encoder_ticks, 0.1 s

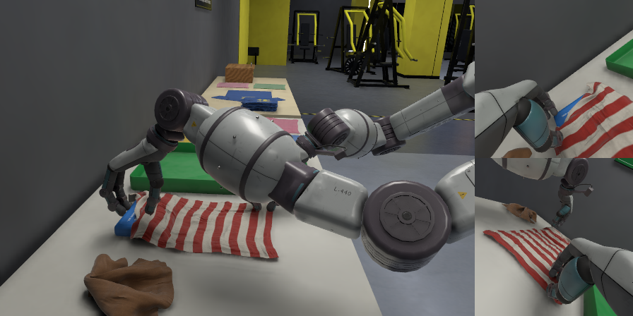R joints 60 44 -48 123 22 -68 45, 690 -105 26, 23 7 -97, 93 27 24, 16, tips 21 40 153, 30 76 155, 6 76 155. L joints 86 13 -43 66 28 -76 29, 974 49 76, 0 0 -100, -100 7 0, 37, tips 22 -29 153, 30 -86 154, 6 -87 154. Torso joints 452. Base. Camera 701 849 465, 6 -95 -32, -100 -7 2
2731,2552,1503,3445,2298,1275,2562,16,21,40,153,30,76,155,6,76,155,3028,2193,1555,2803,2363,1184,2376,37,22,-29,153,30,-86,154,6,-87,154,452,0,0,2048

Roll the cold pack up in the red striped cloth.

2728,2551,1501,3442,2293,1282,2562,21,21,35,154,30,76,155,5,77,154,3027,2183,1553,2781,2357,1202,2374,38,22,-28,153,30,-88,154,6,-88,154,452,0,0,2048
